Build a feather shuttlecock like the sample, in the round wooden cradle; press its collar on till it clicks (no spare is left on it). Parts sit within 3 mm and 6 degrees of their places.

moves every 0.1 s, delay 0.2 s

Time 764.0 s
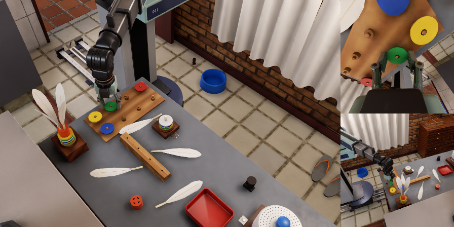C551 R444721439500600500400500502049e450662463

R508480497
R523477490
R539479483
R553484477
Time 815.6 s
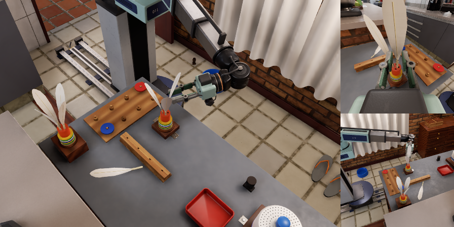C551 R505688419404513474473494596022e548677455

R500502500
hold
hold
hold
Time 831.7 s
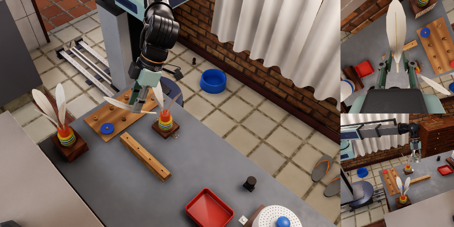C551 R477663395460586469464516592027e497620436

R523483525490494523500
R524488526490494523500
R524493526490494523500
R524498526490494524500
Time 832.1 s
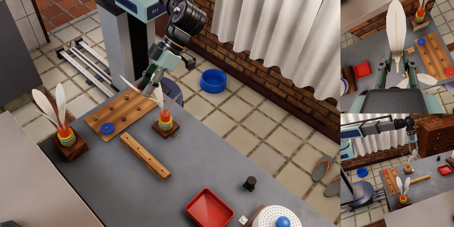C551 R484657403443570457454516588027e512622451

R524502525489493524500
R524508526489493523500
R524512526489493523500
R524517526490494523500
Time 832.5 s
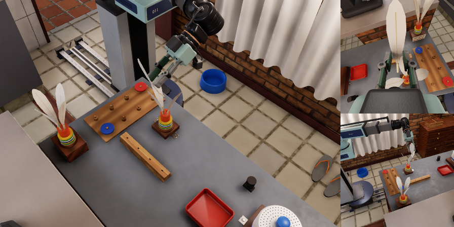C551 R492657411431548446445513582027e523634465

R524522526490494523500
R525528526490494523500
R525535526490493523500
R524542525490493523500
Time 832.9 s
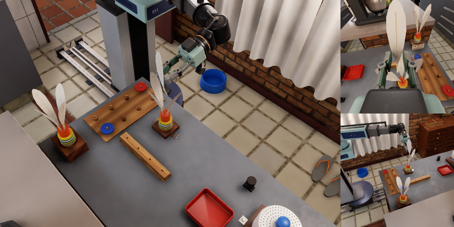C551 R499663419426523437437507577027e531651478

R521547522490494521500
R509547509493495516500
R496543497
R490533491498499504500
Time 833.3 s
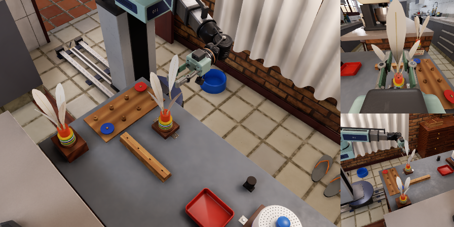C551 R506679426428497431431499572027e535674487

R492522493
hold
hold
hold
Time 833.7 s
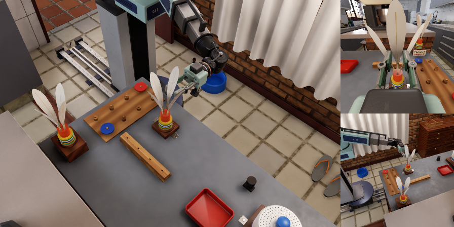C551 R504686424429494430430499572027e533683485

hold
R500502500
R500503500
R500505500
R500505500
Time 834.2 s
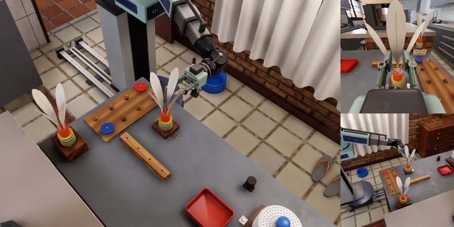C551 R504686424428495430430499572027e533683485

hold
hold
hold
hold
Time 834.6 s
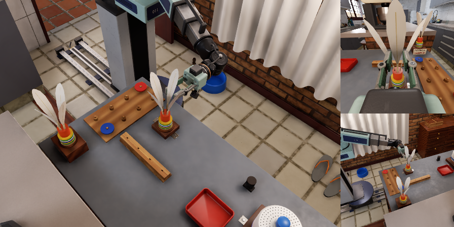C551 R504688424428495430430499572027e533684485

hold
R500501500
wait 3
R500507500
R500512500
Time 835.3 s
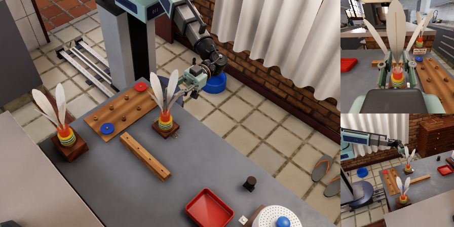C551 R504688424428495430430499572027e533685485

R500512500
hold
R500503500
hold
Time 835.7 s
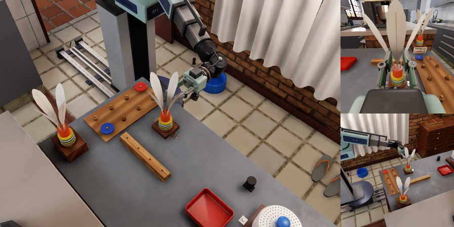C551 R504691424428495430430499572027e533687485

hold
hold
R500500500500500500511
hold
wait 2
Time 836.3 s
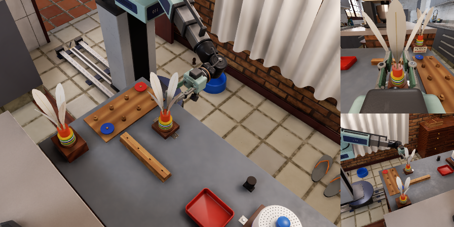C551 R504691424428495430430499572027e533688485

R501499501
R509494508
R517487517500500500508
R523480529
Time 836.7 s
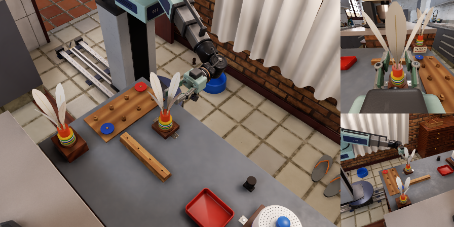C551 R504691424428495430430499572038e534687486

R523474539500500500514
R521470547
R518470549
R513477538
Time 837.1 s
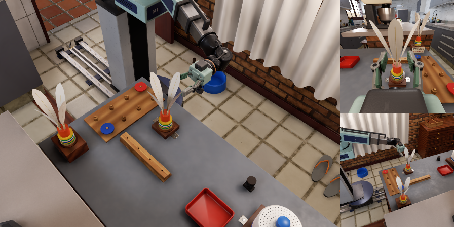C551 R510685433428495430430499572060e539681496

hold
hold
hold
hold
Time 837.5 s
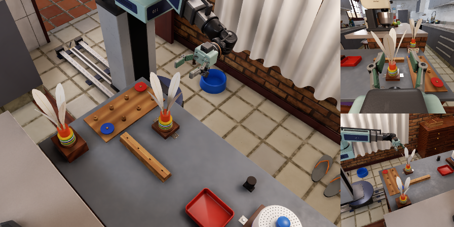C551 R514678444429495430430499572060e541676504

hold
hold
hold
hold
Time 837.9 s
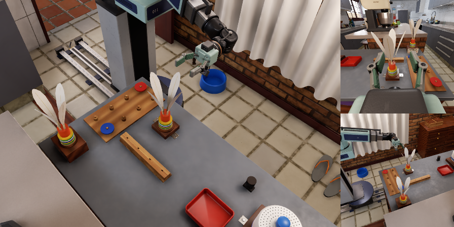C551 R514678445429495430430499572060e541676504

hold
hold
hold
hold
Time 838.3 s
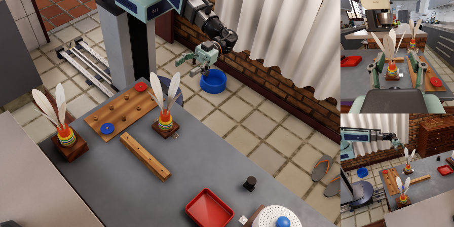C551 R514678445428495430430499572060e541676504

done
